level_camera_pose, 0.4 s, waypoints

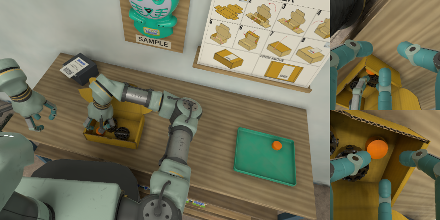R -237 808 449, -27 96 -2, -91 -25 34, 41, tips 0 -28 146, 24 14 146, -24 14 146. L -404 709 406, 0 100 0, -87 0 50, 36, tips 0 26 147, 23 -13 147, -22 -13 146. Base. Camera 884, 3 84 54, 100 -4 0
R441702362473596498409475534041t500500500i500500500m500500500 L399677351500600500413500550036t500500500i500500500m500500500 B500500500

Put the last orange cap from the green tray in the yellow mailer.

R474691354473596497409475534044t500499500i501501500m499501501 Li500499501m499500501
